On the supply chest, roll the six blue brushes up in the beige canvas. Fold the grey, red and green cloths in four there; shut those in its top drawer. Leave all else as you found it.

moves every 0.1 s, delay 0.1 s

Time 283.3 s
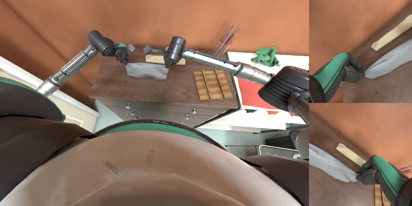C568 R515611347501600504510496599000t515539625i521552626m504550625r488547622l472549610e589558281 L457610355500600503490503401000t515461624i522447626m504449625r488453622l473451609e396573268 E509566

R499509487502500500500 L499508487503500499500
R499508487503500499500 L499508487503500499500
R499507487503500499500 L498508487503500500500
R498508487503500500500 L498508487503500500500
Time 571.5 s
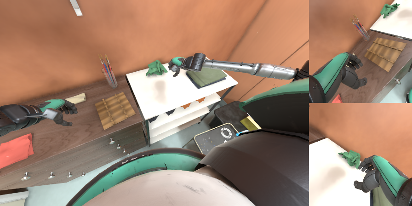C556 R529610381490596525463474589040t515519624i521574625m504575625r487575622l472577609e606544294 L411599294500600500515500401040t515481624i521426625m504426625r487425622l472423609e375533196 E480554

R509505520502503501500
R506503514502502501500
R503501507
R501500502
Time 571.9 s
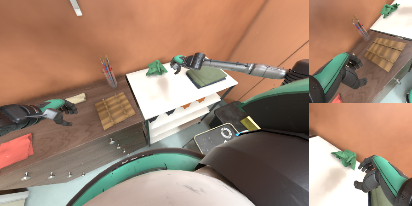C556 R533612389490596528466471589040t515519624i521574625m504575625r487575622l472577609e604546296 L411599294500600500515500401040t515481624i521426625m504426625r487425622l472423609e375533196 E480554

R500500500500500500500
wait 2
B501499500
B505492500
B512479500
B519466500
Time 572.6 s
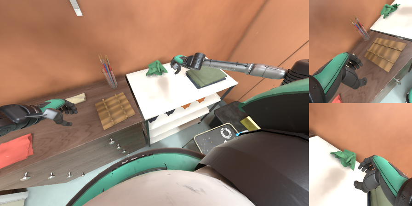C556 R533611389490595528466470589040t515519624i521574625m504575625r487575622l472577609e604546298 L411599294500600501515501401040t515481624i521426625m504426625r487425622l472423609e376533197 E480554

B523459500
B522460499
B517469499
B509483500
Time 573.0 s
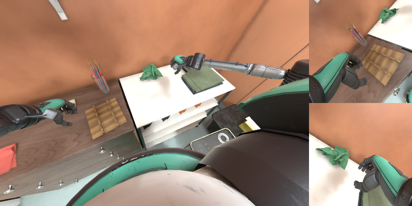C557 R532612389490596527467471590040t515519624i521574625m504575625r487575622l472577609e602546295 L411599294500600500515500401040t515481624i521426625m504426625r487425622l472423609e374533194 E480554

hold
hold
hold
hold
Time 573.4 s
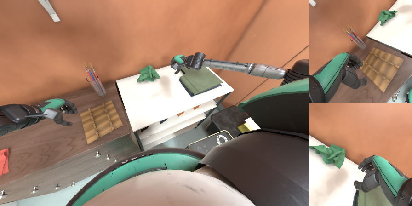C556 R533611389490596528466470589040t515519624i521574625m504575625r487575622l472577609e604546297 L411599294500600500515500401040t515481624i521426625m504426625r487425622l472423609e376533196 E480554

hold
hold
hold
hold
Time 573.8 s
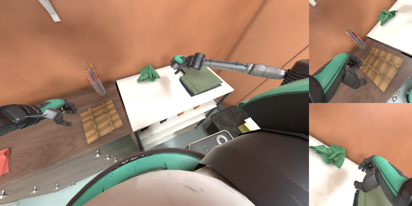C556 R532612389490596527467471590040t515519624i521574625m504575625r487575622l472577609e603546296 L411599294500600500515500401040t515481624i521426625m504426625r487425622l472423609e375533195 E480554

hold
hold
R501504501e500508498 L501503501
R501512501e500522496 L501510501e500513500
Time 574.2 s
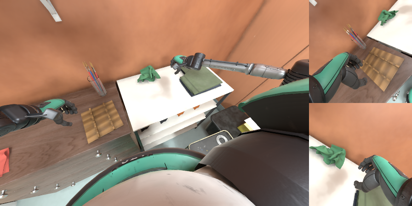C556 R533612389490596528466470589040t515519624i521574625m504575625r487575622l472577609e604546297 L411599294500600500515500401040t515481624i521426625m504426625r487425622l472423609e376533196 E480554

R500520500e500534495 L500519500e500523500
R499524499e500539495 L500524499e500527499
R499521500e500538495 L499522500e500525500
R500517500e500535495 L500518500e499522499
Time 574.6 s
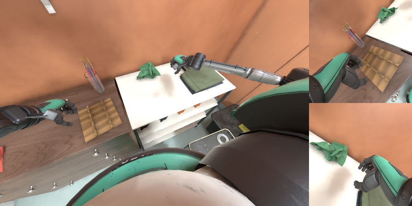C557 R533613387490596527467471590040t515519624i521574625m504575625r487575622l472577609e604552293 L412600293500600500515500401040t515481624i521426625m504426625r487425622l472423609e376535194 E480554

R501509500e500528495 L500509500e500515499
Re499516496
hold
R500499500
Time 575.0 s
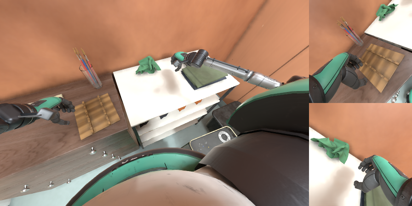C558 R534610385490596528467471590040t515519624i521574625m504575625r487575622l472577609e605557289 L413597291500600500515500401040t515481624i521426625m504426625r487425622l472423609e376534192 E480554

hold
hold
R496500503499498499500t500502500i500499500r500499500l500499500
R492500506498496499500t501507500i500497500m500499500
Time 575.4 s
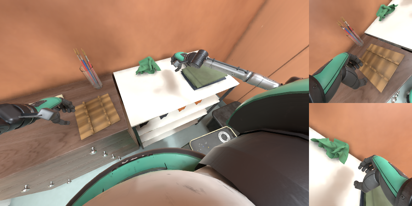C558 R534611386490596528467471590040t515519624i521574625m504575625r487575622l472577609e605557289 L412598291500600500515500401040t515481624i521426625m504426625r487425622l472423609e376534192 E480554

R488500508497494498500t500502500i500499500m501500500
R485500510496492498500t500499500m500499500
R485500512496492498500
R485500512496492497500
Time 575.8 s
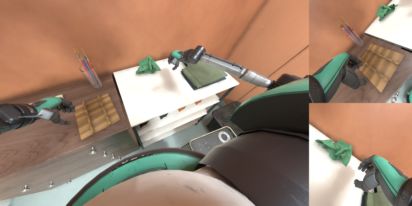C558 R529611389490597522458476587036t515522624i521573625m504574625r487574622l472576609e600558294 L412598291500600500515500401040t515481624i521426625m504426625r487425622l472423609e376534192 E480554

R484501511496492497500
R484501511496492498500
R485501512496491498500
R485501512496491498500
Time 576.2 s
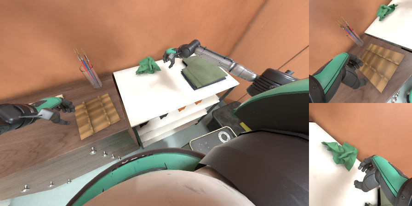C558 R522611394491599515447483583038t515521624i521573625m504573625r487574622l472576609e592560300 L412598291500600500515500401040t515481624i521426625m504426625r487425622l472423609e376534192 E480554

R485501511496492497500
R485502511496492497500
R485505512497492497500
R485508512497492496500
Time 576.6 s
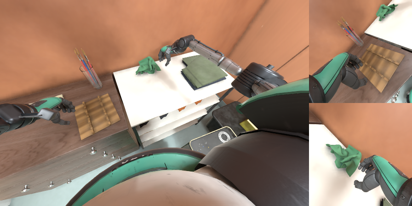C558 R516612398494600507435491576038t515521624i521573625m504573625r487574622l472576609e581560307 L412598291500600500515500401040t515481624i521426625m504426625r487425622l472423609e376534192 E480554

R486511511497493496500
R488511509497494497500
R491510507498495497500
R493507505499496498500
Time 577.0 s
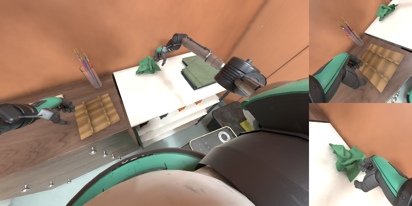C558 R510616403498600501427498568038t515521624i521573625m504573625r487574622l472576609e567559312 L412598291500600500515500401040t515481624i521426625m504426625r487425622l472423609e376534192 E480554

R496504503
hold
R500499500500500500500
hold
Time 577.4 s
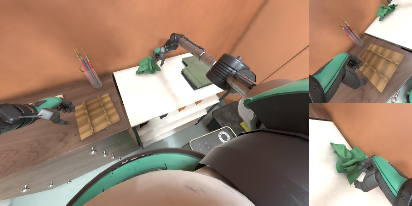C558 R508619404500600500425500566038t515521624i521573625m504573625r487574622l472576609e561558314 L412598291500600500515500401040t515481624i521426625m504426625r487425622l472423609e376534192 E480554

hold
R499503501
R498507502
R497509502
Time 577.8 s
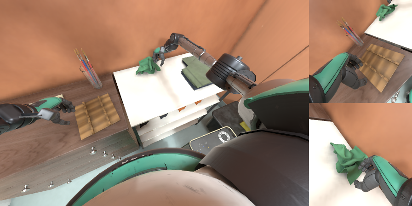C558 R507619404500600500424500566038t515521624i521573625m504573625r487574622l472576609e560558314 L412598291500600500515500401040t515481624i521426625m504426625r487425622l472423609e376534192 E480554

R498510501
R498511501
R499511501
R498508500
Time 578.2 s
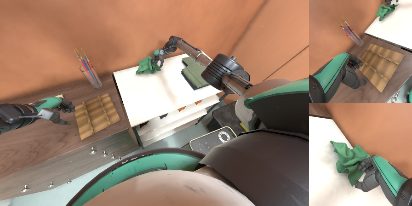C558 R506624405500600500425500566038t515521624i521573625m504573625r487574622l472576609e555559314 L412598291500600500515500401040t515481624i521426625m504426625r487425622l472423609e376534192 E480554

R499507500
hold
hold
hold
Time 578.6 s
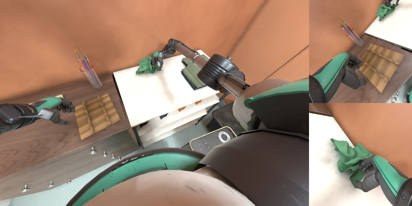C558 R506627405500600500424500565038t515521624i521573625m504573625r487574622l472576609e553559314 L412598291500600500515500401040t515481624i521426625m504426625r487425622l472423609e376534192 E480554

hold
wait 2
R501500501
hold
hold
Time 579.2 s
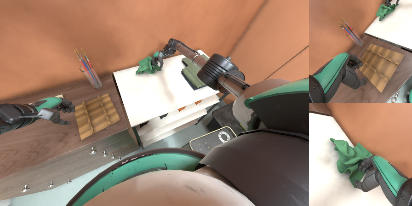C558 R506627405500600500425500566038t515521624i521573625m504573625r487574622l472576609e552559314 L412598291500600500515500401040t515481624i521426625m504426625r487425622l472423609e376534192 E480554

hold
R500500499
R500502499
R501503500
R500503500
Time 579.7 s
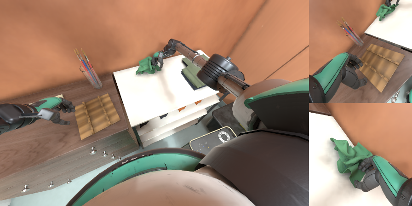C558 R506627405500600500424500566038t515521624i521573625m504573625r487574622l472576609e552559314 L412598291500600500515500401040t515481624i521426625m504426625r487425622l472423609e376534192 E480554

R500503500
R500504500
R500503500
R500504500
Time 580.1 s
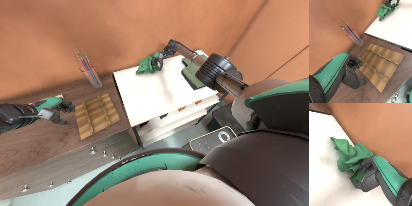C558 R506628405500600500424500566038t515520624i521573625m504573625r487574622l472576609e550559315 L412598291500600500515500401040t515481624i521426625m504426625r487425622l472423609e376534192 E480554

hold
hold
Rt500502500i500498500m500498500r500497500l501496500
R501504500499500498500t500504500i500495500m500496500r500495500l501494500
R500504500498500497500m500496500r500495500
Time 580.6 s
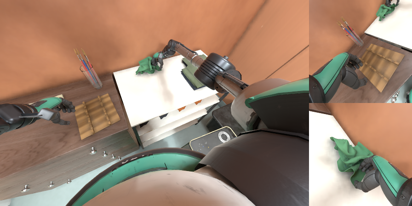C558 R506628406500600500425500566038t515520624i521573625m504573625r487573622l472575609e550558315 L412598291500600500515500401040t515481624i521426625m504426625r487425622l472423609e376534192 E480554

Rt500504500i500495500m500496500r500495500l500495500
Rt500503500i500495500m500496500r500495500l500495500
Rt500503500m500496500r500495500l500495500
Rt500503500i500495500m500496500r500495500l500495500
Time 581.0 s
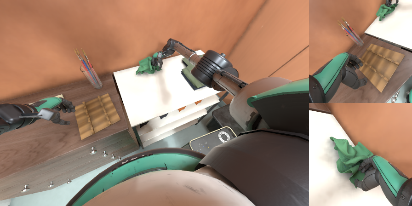C558 R506628406502600499425502566028t515525624i521568625m504568625r487566622l473568609e547557315 L412598291500600500515500401040t515481624i521426625m504426625r487425622l472423609e376534192 E480554

Rt500504500i500495500m500496500r500495500l500495500
R502505499t500504500i500495500m500496500r500495500l500495500
Rt500504500i500495500m500496500r500495500l500495500
Rt500504500i500495500m500496500r500495500l500495500
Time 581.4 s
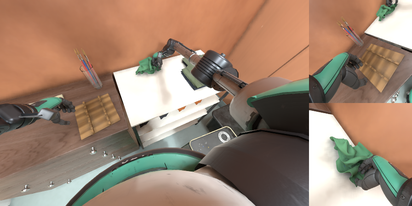C558 R506628406502600499425502566019t515528624i521563625m504563625r487560622l473561609e546556316 L412598291500600500515500401040t515481624i521426625m504426625r487425622l472423609e376534192 E480554

R502504498t500504500i500495500m500496500r500495500l500495500
Rt500504500i500495500m500495500r500495500l500495500
R502504499t500505500i500495500m500495500r500494500l500495500
Rt500505500i500495500m500495500r500494500l500495500
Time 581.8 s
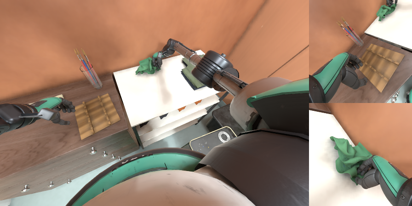C558 R506628406502600499425502566010t515532624i521557625m504557625r487554622l472555609e547557315 L412598291500600500515500401040t515481624i521426625m504426625r487425622l472423609e376534192 E480554

Rt500505500i500495500m500495500r500495500l500495500
Rt500505500i500495499m500495500
Rt500506500i500494499m500495500
Rm500495500
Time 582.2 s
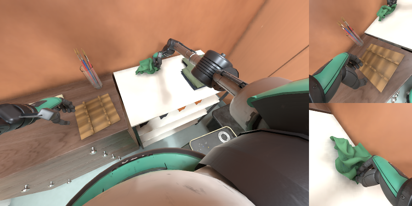C558 R506628406502600499425502566001t515536625i521552626m504551625r487547622l472549609e547557316 L412598291500600500515500401040t515481624i521426625m504426625r487425622l472423609e376534192 E480554

R501505499t500508498m501498499
Rt501513496i499493498m501496498
R501505499t501516495i499492497m501496498
hold
